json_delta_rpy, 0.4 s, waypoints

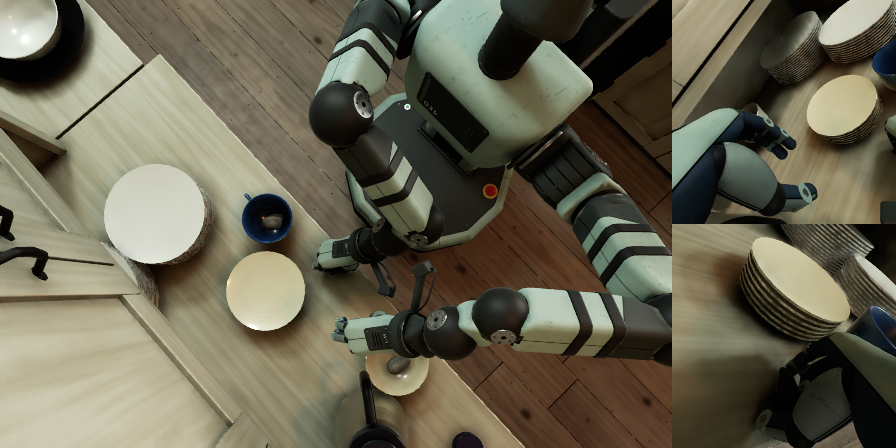R 456 57 3, 18 18 -97, 70 -72 0, 8, tips 15 24 91, 15 51 91, 5 37 54, -8 36 48. L 486 151 195, -1 -14 -99, -88 46 -6, 36, tips 12 -15 105, 20 -64 106, 5 -64 106, -8 -34 55. Camera 475 94 1048, -8 -10 -99, -73 68 -1

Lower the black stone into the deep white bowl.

{"right": {"position": {"x": 1.1, "y": -0.4, "z": 8.5}, "rotation": {"roll": -0.2, "pitch": 0.1, "yaw": 0.3}, "grip": 0.00, "thumb": {"thumb_x": 0.1, "thumb_y": 3.9, "thumb_z": -2.2}, "index": {"index_x": 0.2, "index_y": -2.2, "index_z": -0.7}, "middle": {"middle_x": 0.1, "middle_y": 0.5, "middle_z": 0.0}, "ring": {"ring_x": 0.0, "ring_y": -0.8, "ring_z": 0.7}}, "left": {"position": {"x": 0.1, "y": 0.7, "z": 0.4}, "thumb": {"thumb_x": 0.1, "thumb_y": -0.4, "thumb_z": 0.0}, "index": {"index_x": 0.0, "index_y": 0.6, "index_z": 0.0}, "middle": {"middle_x": 0.0, "middle_y": 0.6, "middle_z": 0.0}, "ring": {"ring_x": 0.0, "ring_y": 0.0, "ring_z": 0.1}}}
